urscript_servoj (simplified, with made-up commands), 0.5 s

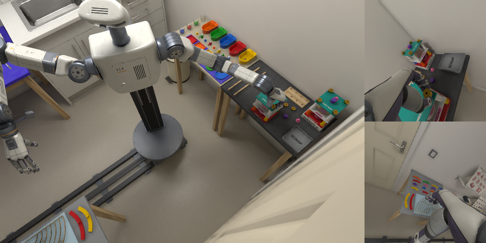R joints 41 123 -41 119 109 -46 8, 390 -487 405, 0 0 -100, 100 0 0, 96, tips 15 -12 123, 21 106 124, 4 106 125, -13 107 122, -28 104 102. L joints -5 48 32 95 16 -89 50, 392 689 178, -1 1 -100, -28 -96 -1, 18, tips 16 -30 124, 24 -62 126, 7 -63 126, -10 -43 56, -22 -42 51. Torso joints 790. Base. Camera 891 60 1276, -46 9 -88, 30 95 -6
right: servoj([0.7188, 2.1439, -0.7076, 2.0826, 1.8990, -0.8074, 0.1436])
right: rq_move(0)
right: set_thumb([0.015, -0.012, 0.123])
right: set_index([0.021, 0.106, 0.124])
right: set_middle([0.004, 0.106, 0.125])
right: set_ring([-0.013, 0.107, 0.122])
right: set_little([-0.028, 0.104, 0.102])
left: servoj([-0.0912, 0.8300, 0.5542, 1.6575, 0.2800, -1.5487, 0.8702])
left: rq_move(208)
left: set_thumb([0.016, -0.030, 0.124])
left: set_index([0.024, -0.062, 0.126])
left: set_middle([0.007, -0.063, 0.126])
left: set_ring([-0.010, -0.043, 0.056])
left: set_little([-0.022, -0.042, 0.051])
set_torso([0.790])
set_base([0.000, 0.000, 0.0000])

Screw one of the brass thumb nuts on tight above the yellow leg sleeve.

right: servoj([0.7159, 2.1430, -0.7040, 2.0831, 1.8970, -0.8080, 0.1471])
left: servoj([-0.0957, 0.8160, 0.5457, 1.6436, 0.2690, -1.5234, 0.8743])
left: rq_move(247)
left: set_thumb([0.017, -0.043, 0.120])
left: set_index([0.023, -0.056, 0.123])
left: set_middle([0.006, -0.055, 0.123])
left: set_ring([-0.011, -0.042, 0.056])
left: set_little([-0.022, -0.042, 0.052])
set_base([0.000, 0.000, -0.0002])
